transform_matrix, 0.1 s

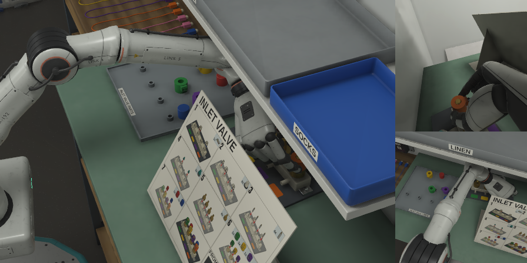R 833 -160 85, 59 -31 -74, -43 -90 4, 19, tips 22 40 176, 21 96 178, 9 64 89, -14 61 80, -31 59 72. Base. Camera 407 -1131 1130, 14 72 -68, 98 -22 -3
matrix: 0.679 -0.433 0.593 0.833 -0.299 -0.901 -0.315 -0.160 0.671 0.036 -0.741 0.085; gripper: 0.019; thumb: 0.022 0.040 0.176; index: 0.021 0.096 0.178; middle: 0.009 0.064 0.089; ring: -0.014 0.061 0.080; little: -0.031 0.059 0.072
base: 0.000 0.000 0.000

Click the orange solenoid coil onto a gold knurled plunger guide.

matrix: 0.685 -0.417 0.598 0.833 -0.287 -0.908 -0.305 -0.160 0.670 0.037 -0.741 0.085; gripper: 0.022; thumb: 0.022 0.038 0.176; index: 0.021 0.099 0.178; little: -0.030 0.059 0.073
